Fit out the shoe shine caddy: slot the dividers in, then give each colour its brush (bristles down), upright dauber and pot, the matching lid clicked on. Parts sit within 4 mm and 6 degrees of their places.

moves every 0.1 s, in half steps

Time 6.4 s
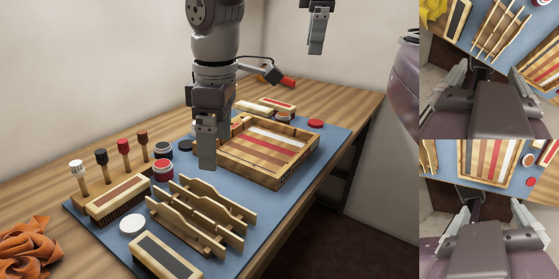C530 R561537417501600499527501596094e587423386 L502567354500600500528500596094e529453325

R501498498 L501498498
R501496498 L501496498
R501492498e500492500 L501492498e500492500
R503490499e499490502 L503490499e499490502
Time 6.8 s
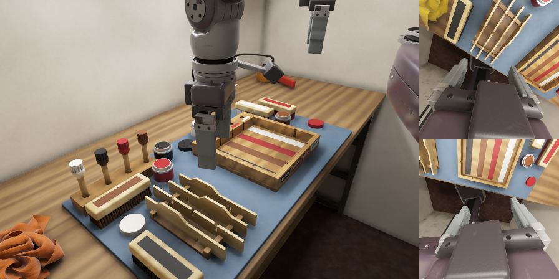C530 R561536417501600499527501596094e587423386 L502566354500600500528500596094e529452325

hold
hold
R501498498 L500498500
hold
hold
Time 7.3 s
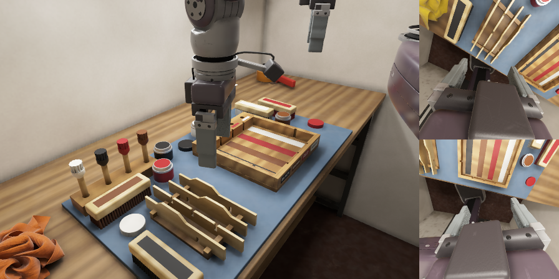C530 R561536417501600499527501596094e587422386 L502566354500600500528500596094e529451326

B501499499
B504495490
B510487476
B517478460
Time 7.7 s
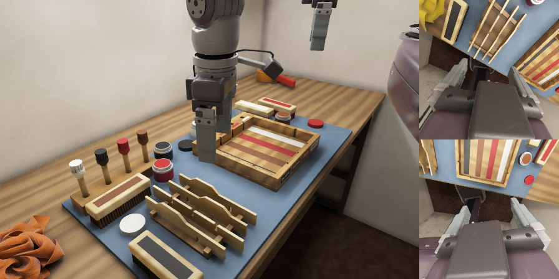C530 R564535419500600500530500595094e588422389 L503565359500600501531499595094e528451331

B522471447
B525466439
B528463434
B528463432
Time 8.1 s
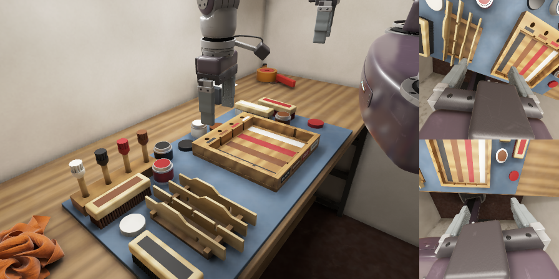C530 R577536445500600499547501588094e594422408 L506566396500600499548500588094e525451361

B526465436
B523469444
B518475455
B513483468
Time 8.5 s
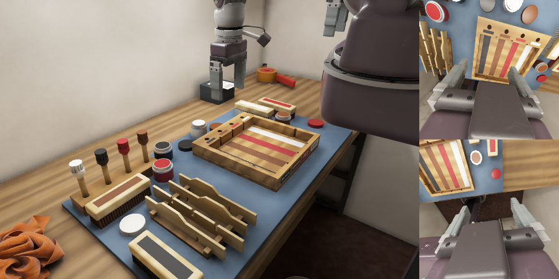C530 R592536463500600499562501579094e604422423 L513566427500600499563500578094e528451389

B507492484
hold
hold
hold
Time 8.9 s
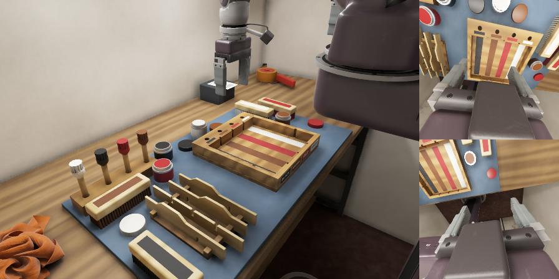C530 R595536464500600499564501577094e605422425 L515566431500600500565500576094e528451394

hold
hold
hold
hold
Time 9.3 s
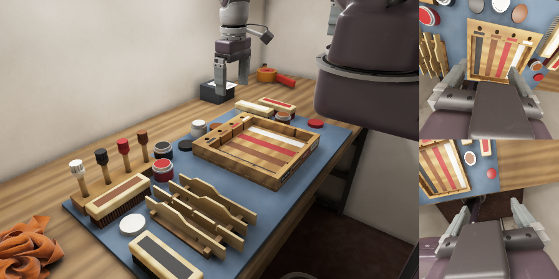C530 R595536465500600499564501577094e605422426 L515566432500600500565500576094e528451394

hold
hold
R492492506502500501468 L496494486500502500460
R479492520 L490490474500506500460
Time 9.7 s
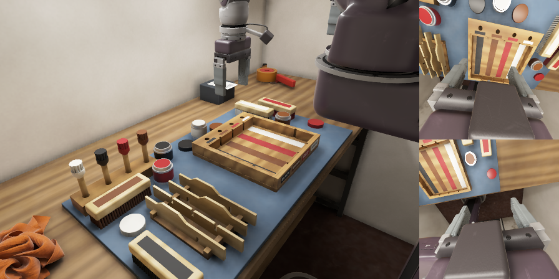C530 R594535465500600499564500577087e605422426 L515565431500600500565500576090e528451393

R461512536502502501500 L475502446500510500460
R447538548 L464518423500514500467
R444562551500502500500 L459534413500518500500
R447578548 L459544411500518500500
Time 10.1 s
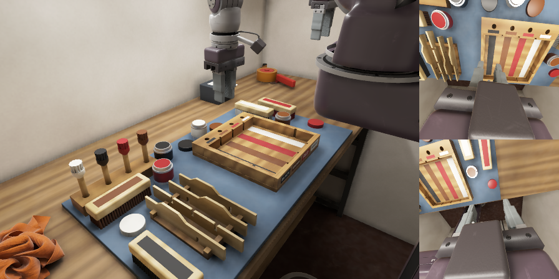C530 R584543475501600499565500576062e598428440 L508569416500600500573500569026e522449388

R450584545501502503500 L459548411499518502500
R455584542 L461548412499518502500
R455582542504502501500 L461548412499518502500
R452582543504504501500 L462548410499512502500
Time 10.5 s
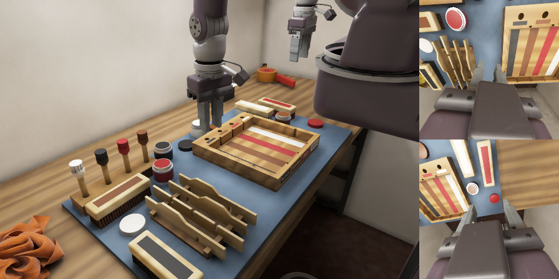C530 R574560484501600499566501575062e587443457 L500578400500600500581500559026e510455383

R452584543 L461548412500494500500
R452584543 L461550412498476499500e431542461
R452584545501502503500 L459548411500468500500e427546453
R454582544 L461548414500466500500e429546448
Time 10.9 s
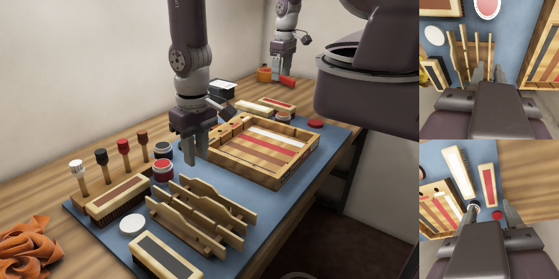C530 R562581496501600499567501574062e578462468 L490591378501600500573500568026e494464374

R457578541504502501500 L463544421499474502500
R461570538504502501500 L470540429499482502500
R475552526501502503500 L482530452499494502500
R487532513501502503500 L493522477499502502500
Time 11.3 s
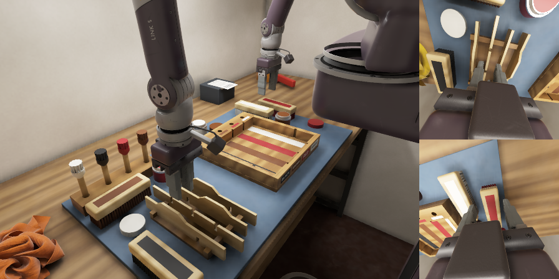C530 R554597504501600499569500573062e572480473 L483600364501600500564500577026e484472363

R496514505 L499510491
hold
R503498499502500501500
hold
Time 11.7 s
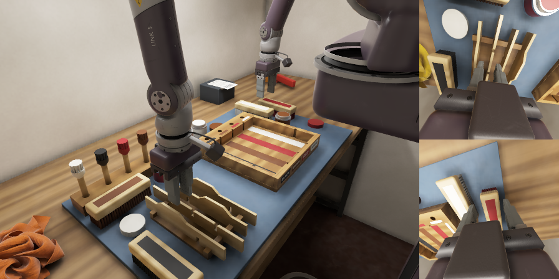C530 R553599504500600500569500572062e572482474 L483601363500600500564500577026e483474362

hold
R500498500
hold
hold
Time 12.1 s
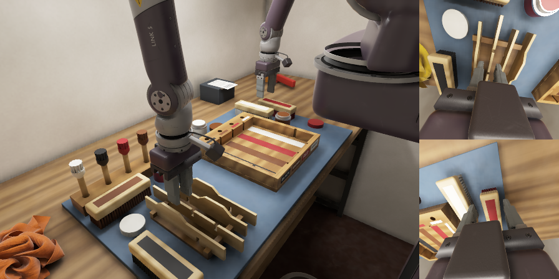C530 R553599505500600500569500572062e572482473 L483601363500600500564500577026e484474362

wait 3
R503496497
L501498498
hold
hold
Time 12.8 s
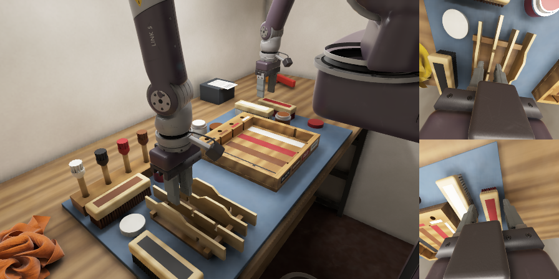C530 R554599504500600500569500572062e572481473 L483601363500600500564500577026e483474362

L501506504500502500500
L499514508
L501530504
L502542501
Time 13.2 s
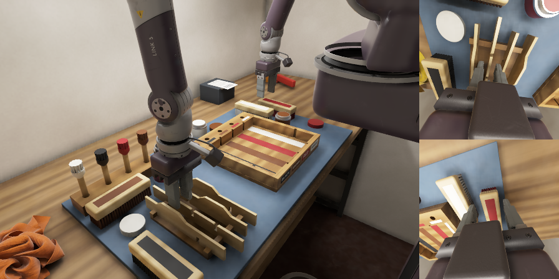C530 R554599504500600500569500572062e572481473 L483605364500600500565500576026e483478364

L503536499
L503524499
L501512498
hold
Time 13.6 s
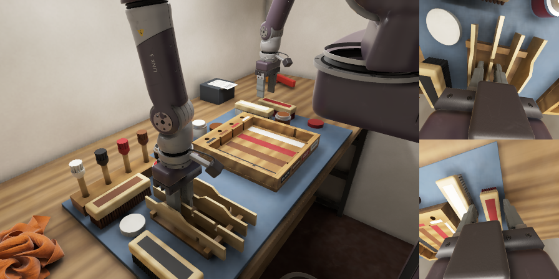C530 R554599504500600500569500572062e572481473 L483611364500600500565500576026e482484364

hold
L503498499500500500474
hold
hold
hold
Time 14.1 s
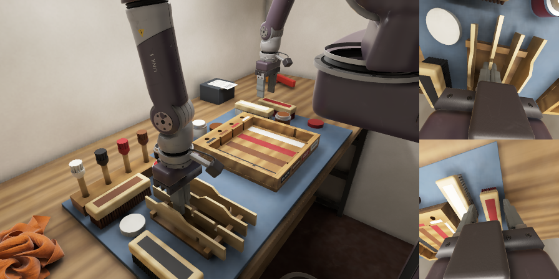C530 R554599504500600500569500572062e572481473 L483611364500600500565500576005e482484364

L500496500
L500484500
L501466498
L503444499
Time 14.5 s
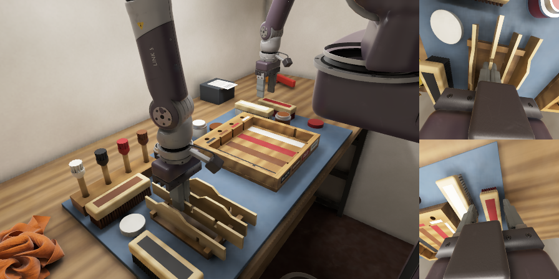C530 R553599504500600500569500572062e572481473 L483608364500600500565500576005e482480364

L509430505500502500500
L529442522501516498500
L546464540501528498500
L557482550500536500500
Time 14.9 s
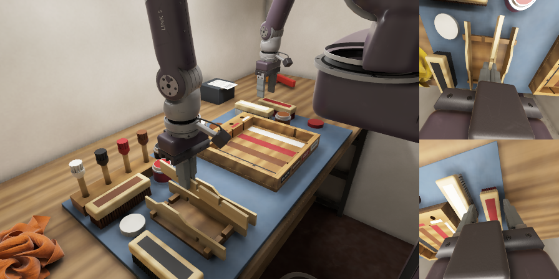C530 R554599504500600500569500572062e572481473 L488596369500600500573500569005e489469368

L562494554500538500500
L565500553501538498500
L565500553501538498500
L563500552501540498500
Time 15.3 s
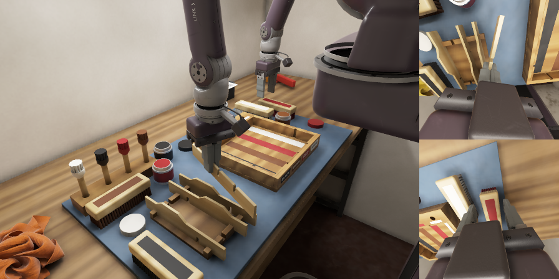C530 R554599504500600500569500572062e572481473 L502595381499600499589501545005e500468383

L563500552503540499500
L565500553503538499500
L565498553501538498500
L562498554501540498500
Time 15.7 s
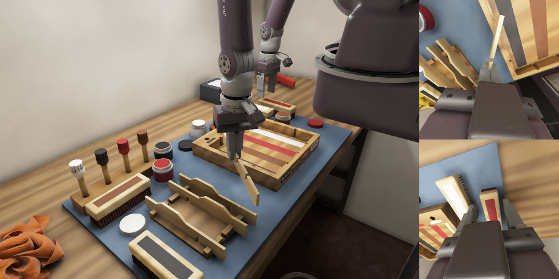C530 R554599504500600500569500572062e572481473 L514595392499600500598501520005e515468394

L562500554501540498500
L562500554501538498500
L564500554501538498500
L573500561501538498500
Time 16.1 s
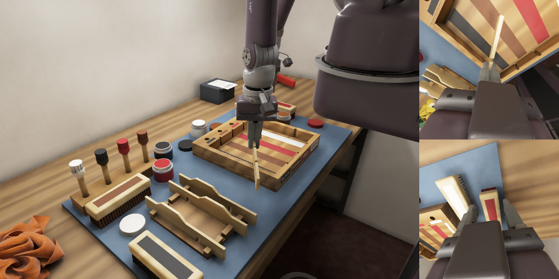C530 R554599505500600500569500572062e572481473 L529595406500600499599500487005e530468402

L579500568501538498500
L580500570502536501500
L578502565502536501500
L565502553501534498500
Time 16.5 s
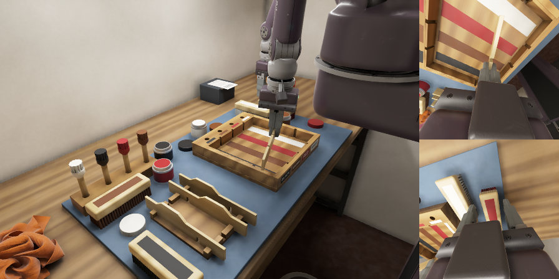C530 R554599505500600500569500572062e572481473 L547595421499600499592500460005e547470406

L548504539501530498500
L529506522501524498500
L514510509503520499500
L507510504502516501500
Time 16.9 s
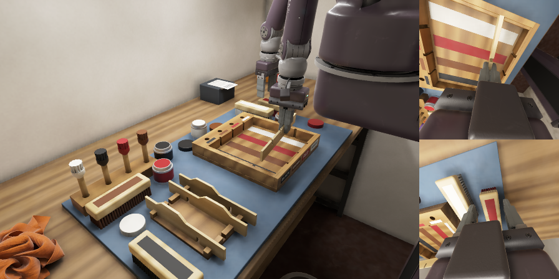C530 R554599504500600500569500572062e572481473 L554597427500600500582500443005e552473408

L503508499500512500500
L501504496500510500500
L499504497500508500500
hold
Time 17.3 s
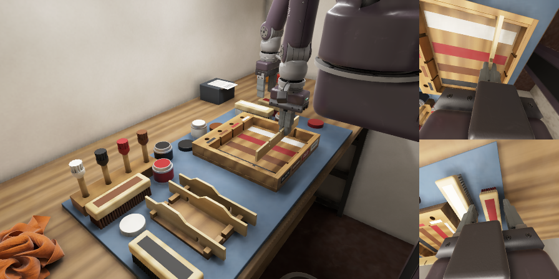C530 R554599505500600500569500572062e572481473 L554599427500600500578500437005e553474408

hold
hold
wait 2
L501504496500502500500
L500510494499504502500
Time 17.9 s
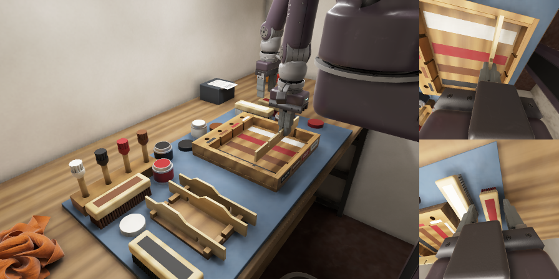C530 R554599504500600500569500572062e572481473 L554599427500600499577500436005e552475409

L500512494499502502500
L499510496
L499508497
L501506498
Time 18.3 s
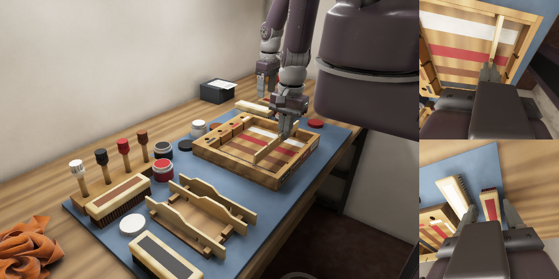C530 R554599504500600500569500572062e572481473 L554602427499600499576500435005e553477409

L498502499
L496502501
L493502502
L495502503
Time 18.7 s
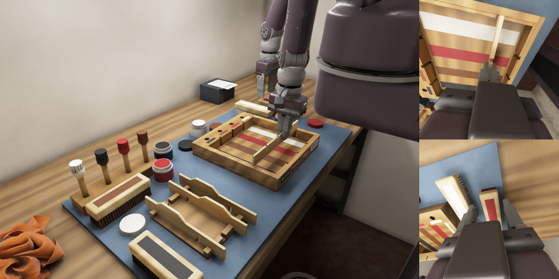C530 R554599504500600500569500572062e572481473 L553602427500600500576500435005e552478410

L499502504
L503502505
L505500504504500499500
L506500502
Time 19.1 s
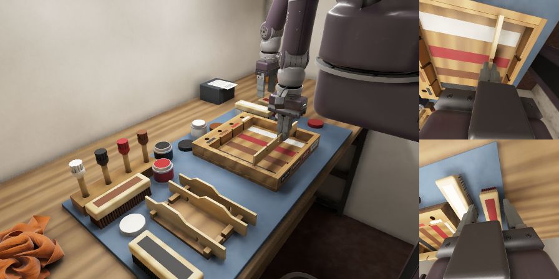C530 R554599504500600500569500572062e572481473 L553603428499600499577500436005e552479410

L509498499
L509498497503502499500
L506500500
L502502501
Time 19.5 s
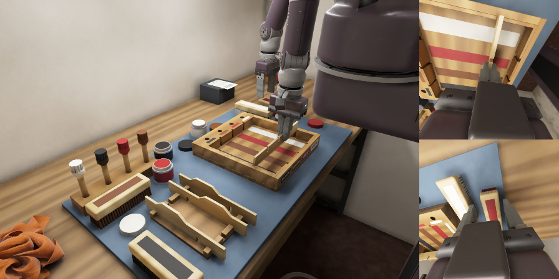C530 R553599504500600500569500572062e572481473 L554604428500600500577500436005e553479410

L500502500
L499500497
hold
hold
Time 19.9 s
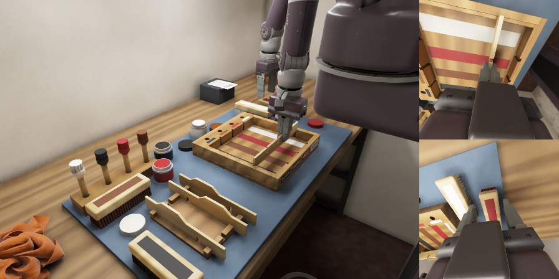C530 R554599505500600500569500572062e572481473 L554604428500600500576500435005e552479410

hold
L501506498
L501516498
L501520498500500500500
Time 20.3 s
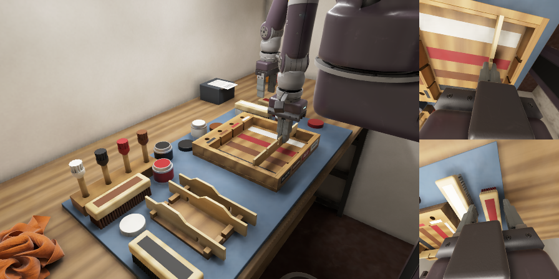C530 R554599504500600500569500572062e572481473 L554605428500600500576500435005e552481410

L501520498
L501518498
L501516498
hold
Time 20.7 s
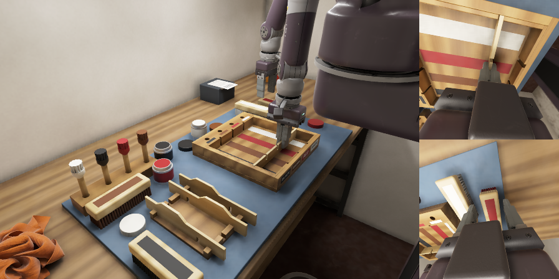C530 R554599504500600500569500572062e572481473 L554610428500600500576500436005e552485411

L501502496500500500513
hold
hold
hold
